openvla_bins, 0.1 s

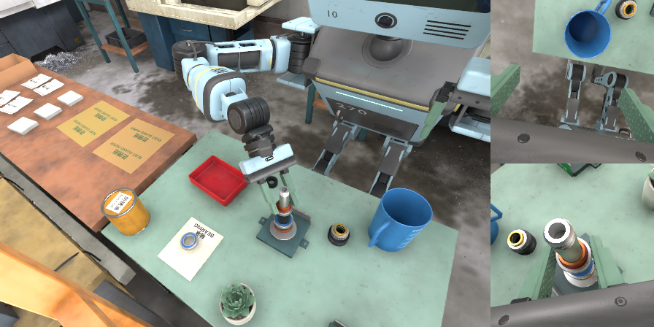R 84 89 573, 37 93 7, -90 38 -23, 38. L 357 -34 416, 9 66 75, -80 -40 45, 110. Base. Camera 625, -9 -66 -74

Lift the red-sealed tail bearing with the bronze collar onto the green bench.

128 128 128 128 128 128 65 128 128 128 128 128 128 255 128 128 128
